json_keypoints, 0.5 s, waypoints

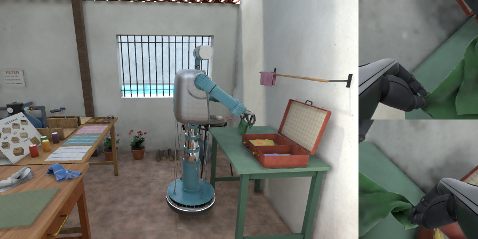R 509 -52 144, 17 0 -98, 98 0 17, 0, tips 10 43 124, 21 40 122, 4 56 127. L 509 125 144, 17 0 -99, -99 1 -17, 0, tips 13 -37 125, 20 -52 126, 2 -50 126. Base. Camera -273 -1755 682, 9 96 -27, 100 -9 0
{"right": {"points": [487.7, -52.0, 262.6, 498.7, -52.4, 142.7, 518.4, -52.3, 146.1], "thumb": [10.4, 43.4, 123.8], "index": [20.6, 40.4, 121.9], "middle": [4.0, 55.7, 127.4]}, "left": {"points": [488.6, 124.7, 262.0, 499.1, 125.2, 142.1, 518.8, 125.1, 145.5], "thumb": [13.5, -37.3, 125.5], "index": [20.4, -51.8, 125.5], "middle": [2.4, -49.9, 126.2]}, "base": [0.0, 0.0, 0.000]}

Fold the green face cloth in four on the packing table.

{"right": {"points": [441.1, -55.5, 221.9, 451.8, -56.0, 101.9, 471.7, -56.0, 105.4], "thumb": [18.3, 70.1, 111.3], "index": [18.3, 30.1, 116.4], "middle": [4.8, 41.4, 120.0]}, "left": {"points": [441.4, 122.9, 221.2, 451.8, 123.5, 101.2, 471.5, 123.4, 104.6], "thumb": [18.6, -69.6, 110.9], "index": [19.4, -33.4, 116.8], "middle": [4.9, -38.6, 119.9]}, "base": [0.0, -0.1, 0.000]}
